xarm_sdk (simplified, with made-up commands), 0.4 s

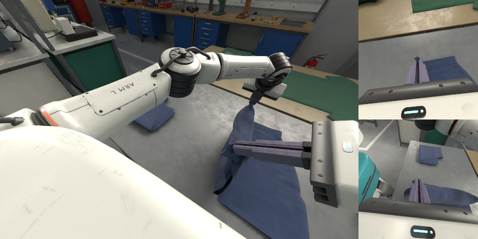R 332 -17 267, 9 76 -65, 99 -12 -1, 3. L 714 -39 147, 52 -6 -85, -12 -99 0, 6. Base. Head 31 49. Camera 137 40 531, 56 34 -75, 51 -86 0
right.set_servo_cartesian([332.2, -16.6, 267.1, -179.4, -49.6, 82.8])
right.set_gripper_position(23)
left.set_servo_cartesian([714.2, -39.0, 146.7, -179.7, -31.8, -6.9])
left.set_gripper_position(43)
base.move(0.0, 0.0, 0.0)
head.move(30.9, 49.0)

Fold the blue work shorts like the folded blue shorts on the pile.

right.set_servo_cartesian([332.0, -16.6, 267.3, -179.3, -49.5, 82.8])
right.set_gripper_position(0)
left.set_servo_cartesian([714.4, -39.0, 146.8, -179.7, -31.9, -6.9])
left.set_gripper_position(47)
